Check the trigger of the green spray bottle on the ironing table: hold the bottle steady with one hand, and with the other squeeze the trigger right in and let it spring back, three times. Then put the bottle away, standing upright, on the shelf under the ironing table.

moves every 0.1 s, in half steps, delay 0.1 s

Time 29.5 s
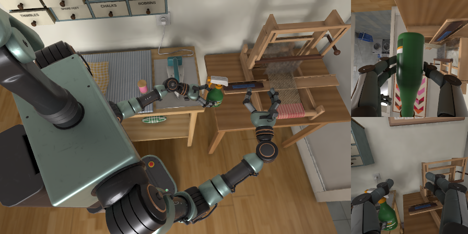C565 R578663353505492600600507495067t500457645i512541646m488542647e510685252 L537722379592537492508501600044t500532645i512470646m488470647e414692338

R496498501 L399528458500498497500
L398530460500496497500
L398530460500496500500
L398532460500496500500
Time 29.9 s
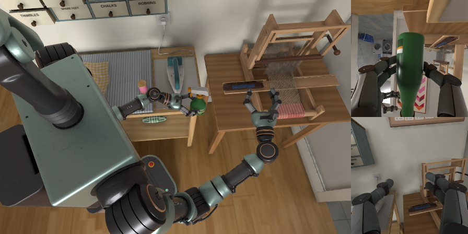C565 R578663353505492600600507495067t500457645i512541646m488542647e509685252 L516729370593537494506500600044t500532645i512470646m488470647e395689328

L396534461500494500500
L396534461500492500500
L398534462500492500500
L397534465500492500500
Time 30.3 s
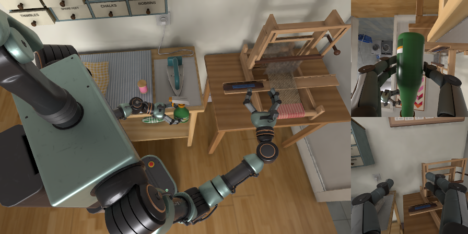C565 R578663353505492600600507495067t500457645i512541647m488542647e510685253 L495736362593537499501500600044t500532645i512470646m488470646e378681321

R499498498 L393536464500490500500
L395534465500488500500
L395534465500488500500
L394534468500488500500
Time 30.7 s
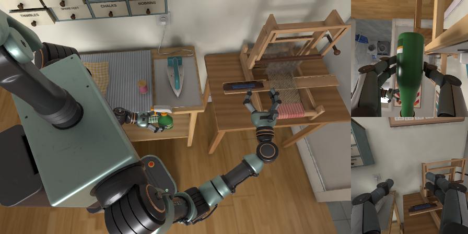C565 R578663353505492600600507495067t500457645i512541647m488542647e510685253 L473744355593537506494501600044t500532645i512470646m488470647e366672316

L396534469500488500500
L397534474500486500500
L398534478499486498500
L402534483500486500500
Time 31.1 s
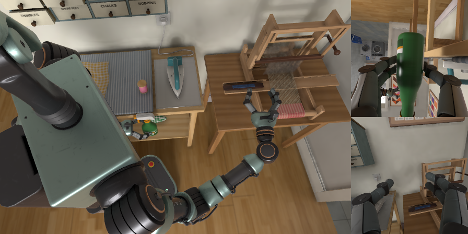C565 R578663353505492600600507495067t500457645i512541646m488542647e510685253 L451752349591538514485501599044t500532645i512470646m488470647e359665315

L413530486502486499500
L430524490502488499500
L445518492500490500500
L463510495500494500500
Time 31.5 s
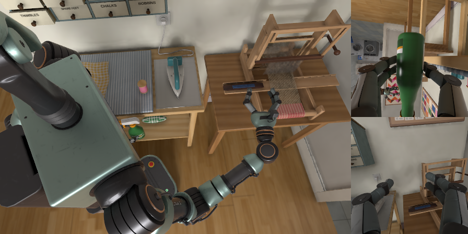C565 R578663353505492600600507495067t500457645i512541647m488542647e510685253 L434759347590537522476501597044t500532645i512470646m488470646e357663316

L482504497
Lt500477494m500521493
hold
hold
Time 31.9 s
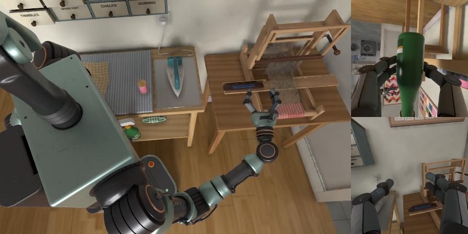C565 R578663353505492600600507495067t500457645i512541647m488542647e510685253 L431760347590537524474501597044t500532645i512471646m488471646e357663316

hold
hold
R502500499 L502500499
hold
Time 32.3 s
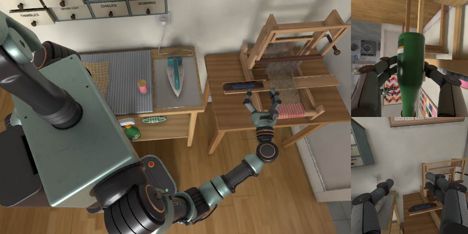C565 R578663353505492600600507495067t500457645i512541647m488542647e510685253 L431760347590537524474501597044t500533646i512471646m488471646e357664316

L502498499
hold
Lt500475493i500518495m500519494
hold
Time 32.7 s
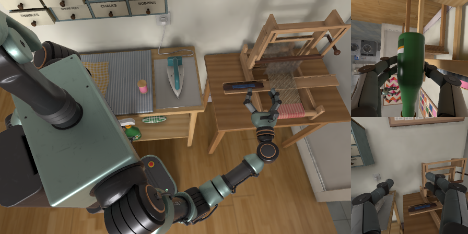C565 R578663353505492600600507495067t500457645i512541647m488542647e510685253 L432760346590537524474501597044t500533646i512471646m488471646e357664316

R499502498 L497500500
R499508498e498510501 L499506498e499508498
R497516500e498520501 L499514498e499516498
R497522500e500526500 L500522500e497522497
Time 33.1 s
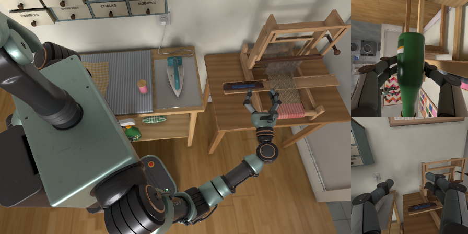C565 R578666353505492600600507495067t500457645i512541647m488542647e510686253 L431762346590537524474501597044t500533646i512471646m488471646e357666316

R499528498e500532500 L497528500e499528498
R499534498e500538500 L499534498e499534498
R499540498e500542500 L499540498e499540498
R499546498e497544500 L499544498e502544499
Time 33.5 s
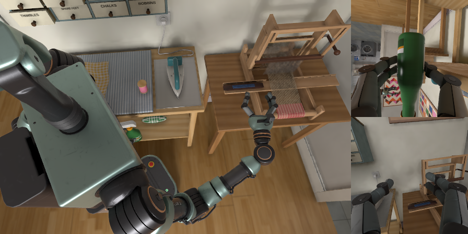C565 R578673353505492600600507495067t500457645i512541647m488542647e510694253 L431770346590538524474501597044t500533646i512471646m488471646e357673316

R499554498e497546500 L500552500e504550502
R499548498e497546500 L500548500e503548500
R499544498e500544500 L500544500e500544500
R499542498e500544500 L496540498e499540498
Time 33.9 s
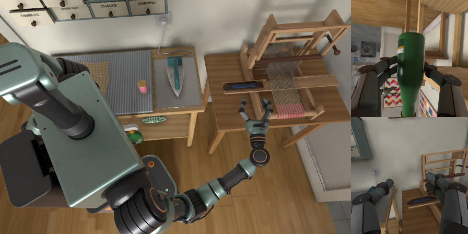C565 R578685353505492600600507495067t500457645i512541647m488542647e509704253 L432782347590537524474501597044t500533646i512471646m488471646e358684317

R499540498e500542500 L497540500e499540498
R499540498e500542500 L499538498e499540498
R499542498e500542500 L499540498e499540498
R499540498e500542500 L499538498e497540497
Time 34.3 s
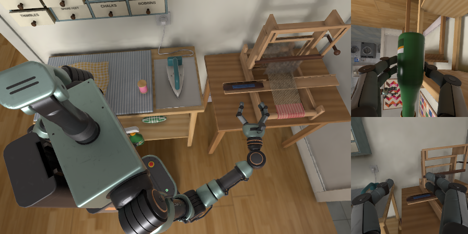C565 R578693353505492600600507495067t500457645i512541647m488542647e509713253 L431790346590537524474501597044t500533646i512471646m488471646e358693317

R499540498e500542500 L497540500e499540498
R499540498e500542500 L499540498e499540498
R499540498e500544500 L499538498e499540498
R499540498e498544501 L500540500e499540498
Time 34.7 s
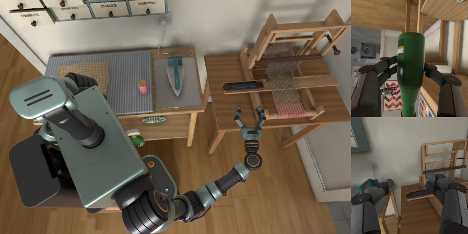C565 R578702353505492600600507495067t500457645i512541647m488542647e509722253 L431798346590537524474501597044t500533646i512471646m488471646e358702317

R500540500e498544501 L497540500e499540498
R500544500e498544501 L499544498e500544500
R497542500e498544501 L499540498e499542498
R497540500e499544498 L500540500e499540498
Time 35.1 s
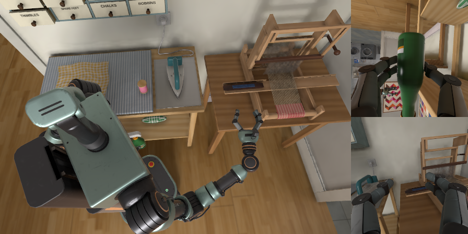C565 R578711353505492600600507495067t500457645i512541647m488542647e509731253 L431808346590537524474501597044t500533646i512471646m488471646e358711317

R499538498e500542500 L498536501e497538497
R499542498e500542500 L497542500e499542498
R499542498e500544500 L499540498e499540498
R499544498e500544500 L499542498e500544497
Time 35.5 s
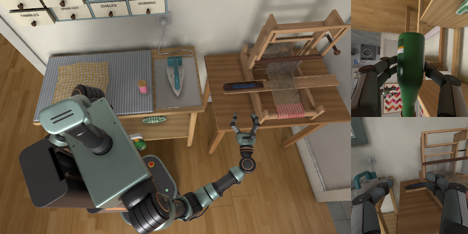C565 R578720353505492600600507495067t500457645i512541647m488542647e509740253 L431817347590538524474501597044t500533646i512471646m488471646e358720317

R499540498e500544500 L499538498e499540498
R499542498e500544500 L499542498e499542498
R499542498e500544500 L500542500e499544498
R500542500e500544500 L500542500e499542498
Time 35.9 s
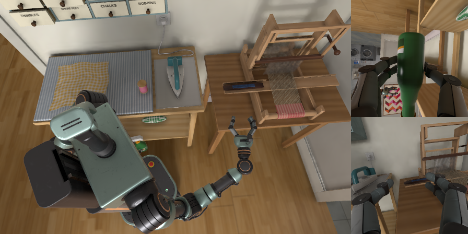C565 R578729353505492600600507495067t500457645i512541647m488542647e509749253 L431826346590537524474501597044t500533646i512471646m488471646e358729317

R500542500e500544500 L500542500e499542498
R499540498e500544500 L499540498e499540498
R499544498e499544498 L497542500e499542498
R499540498e500544500 L497538500e497540497
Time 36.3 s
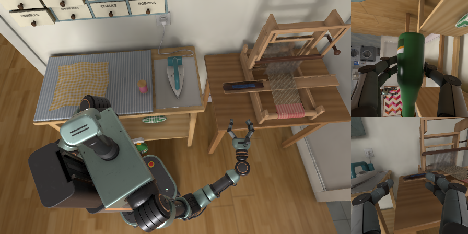C565 R578739353505492600600507495067t500457645i512541647m488542647e510758253 L431835346590537524474501597044t500533646i512471646m488471646e358739317

R499542498e498544501 L499542498e499542498
R499540498e500544500 L499540498e499540498
R499542498e500544500 L500540500e499542498
R500544500e498544501 L500542500e499542498
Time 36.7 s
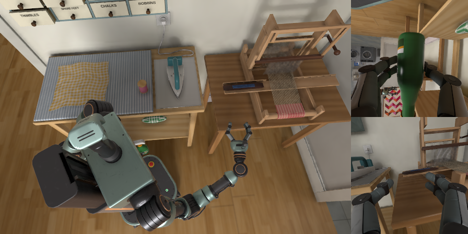C565 R578749353505492600600507495067t500457645i512541647m488542647e510768253 L431846346590537524474501597044t500533646i512471646m488471646e358748317

R500544500e498544501 L499542498e499542498
R497538500e500544500 L499538498e497540497
R499530498e500544500 L499530498e493534495
R499524498e503536500 L498524501e493528495
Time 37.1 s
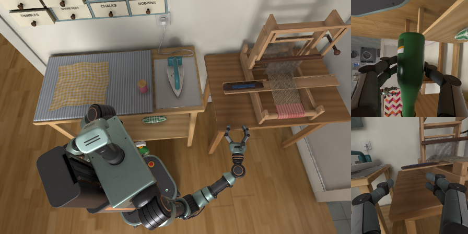C565 R578756353505492600600507495067t500457645i512541647m488542647e510777253 L431853346590537524474501597044t500533646i512471646m488471646e357756316

R499518498e500524500 L498516501e495520497
R499510498e500512500 L500510500e500512500
L499504498
hold
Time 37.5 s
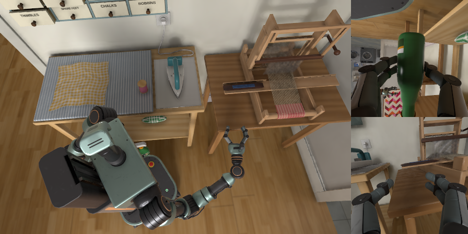C565 R578759353505492600600507495067t500457645i512541647m488542647e510780253 L431856346590537524474501597044t500533646i512471646m488471646e357759316

hold
L492502515500492500500
L484504530500482500500
L474508547502474499500
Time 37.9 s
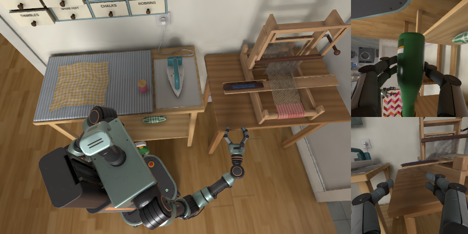C565 R578759353505492600600507495067t500457645i512541647m488542647e510780253 L430856350588538529468501595044t500533646i512471646m488471646e357760317

L471508555503470500500
L468510563503466500500
L466510567500462500500
L465512569500460500500
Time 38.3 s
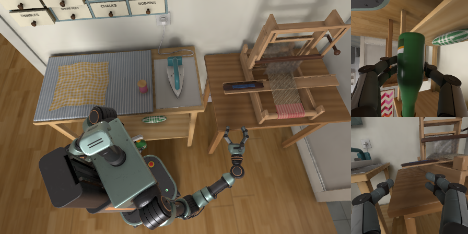C565 R578759353505492600600507495067t500457645i512541647m488542647e510780253 L423859363579537549447500585044t500533646i512471646m488471646e358762319

L466512567502462499500
L466512567503462500500
L465514569501462502500
L465514569500462500500
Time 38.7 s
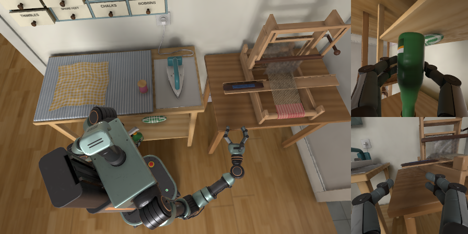C565 R578759353505492600600507495067t500457645i512541647m488542647e510780253 L416862378562537569426499567044t500533646i512471646m488471646e360765321

L466514567500462500500
L466516567500462500500
L468518566500462500500
L467520569500462500500
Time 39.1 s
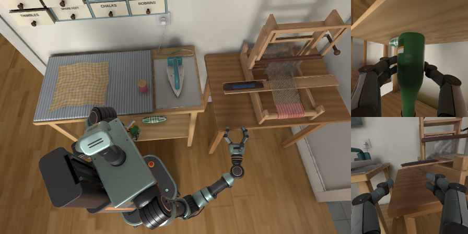C565 R578759353505492600600507495067t500457645i512541647m488542647e510780253 L408866393542537583411500545044t500533646i512471646m488471646e364769326

L469522567500462500500
L468526563500464500500
L472528559501466502500
L476532551501470502500
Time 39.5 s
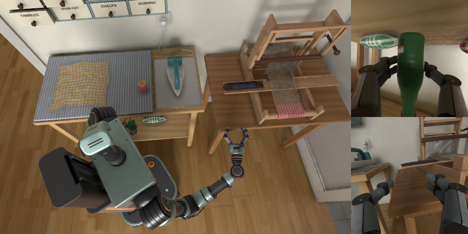C565 R578759353505492600600507495067t500457645i512541647m488542647e510780253 L401872406519537591402500521044t500533646i512471646m488471646e370776333

L482534540500476500500
L486532526500484500500
R499498498 L492526515500490500500
L497520505
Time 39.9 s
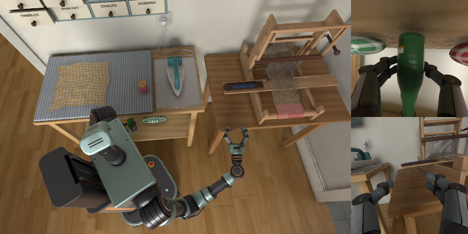C565 R578759353505492600600507495067t500457645i512541647m488542647e510780253 L397879413507537593400499508044t500533646i512471646m488471646e380781340

L498514501
R499498498 L499510498
L499506498t500474492i500517496
L500506497
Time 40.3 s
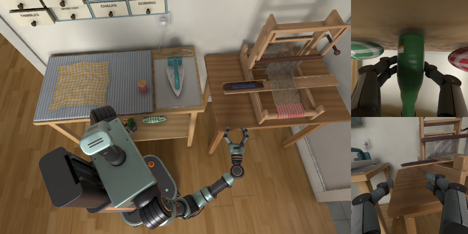C565 R578759353505492600600507495067t500457645i512541647m488542647e510780253 L397882413507537593400499508044t500533646i512471646m488471646e384783342

L502506499
L500504497
L500504497
hold
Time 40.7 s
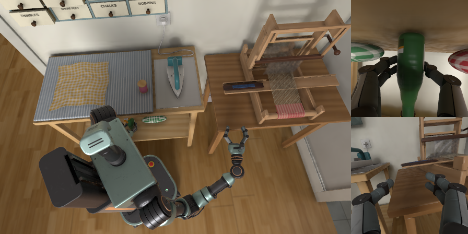C565 R578759353505492600600507495067t500457645i512541647m488542647e510780253 L397883413507537593400499508044t500533646i512471646m488471646e386784343

hold
hold
L499504498t500487497i500509498m500510498
Lt500501500i500501500m500501500
Lt500502500i500499500m500499500
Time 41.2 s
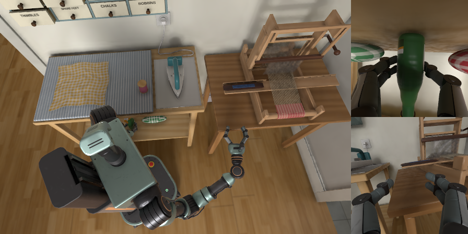C565 R578759353505492600600507495067t500457645i512541647m488542647e510780253 L398883413507536593400499508046t500533646i512470646m488470646e387784344

Lt500502500i500497500m500497500
Lt500503500i500496500m500496500
L500502497500502500500t500506500i500492500m500492500
Lt500505500
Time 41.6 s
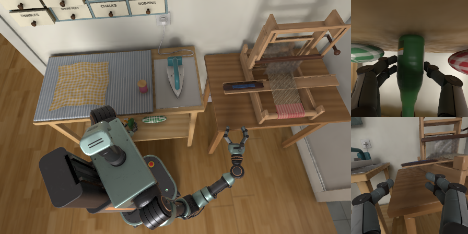C565 R578759353505492600600507495067t500457645i512541647m488542647e510780253 L398884413508537593400499508057t500539646i512465646m488465646e387784344

L499498498500500500500
hold
hold
L499496490t500508500i500491501m500491501
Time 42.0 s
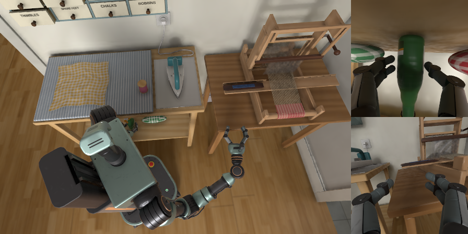C565 R578759353505492600600507495067t500457645i512541647m488542647e510780253 L397884413507537593400499508062t500541646i512462646m488462646e387784344

L498488470t500512500i500487501m500487501
L495478449m500488500
L493472434
L493470429
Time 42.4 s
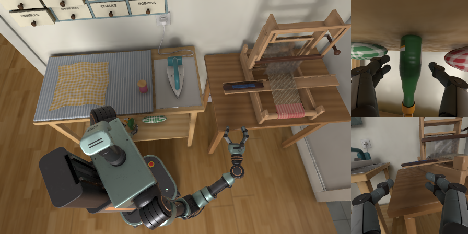C565 R578759353505492600600507495067t500457645i512541647m488542647e510780253 L396879402507537593400499508086t500552646i512449647m488449647e381781335

L494472430
L495476446
L496480456
L498488470
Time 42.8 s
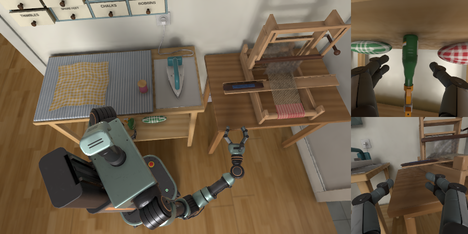C565 R578759353505492600600507495067t500457645i512541647m488542647e510780253 L396875391507537593400499508086t500552646i512449647m488448646e375777325

hold
L500498497
hold
hold
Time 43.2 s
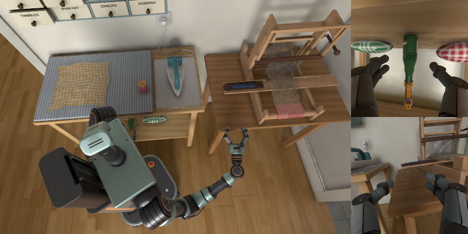C565 R578759353505492600600507495067t500457645i512541647m488542647e510780253 L396874390507537593400499508086t500552646i512449647m488448646e375776324

hold
hold
hold
hold
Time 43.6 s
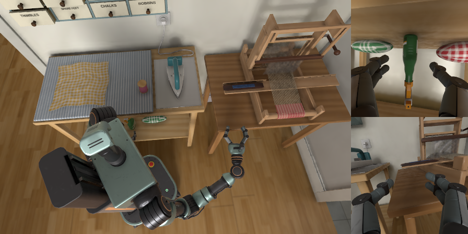C565 R578759353505492600600507495067t500457645i512541646m488542647e510780253 L396874390507537593400499508086t500552646i512449647m488448646e375776324

hold
hold
hold
hold
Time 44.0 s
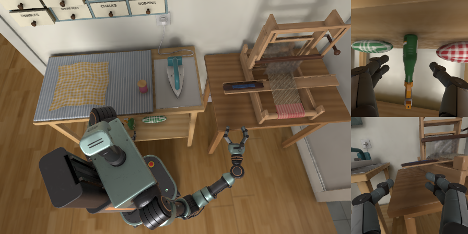C565 R578759353505492600600507495067t500457645i512541647m488542647e510780253 L396874390507537593400499508086t500552646i512449647m488448646e375776324

done
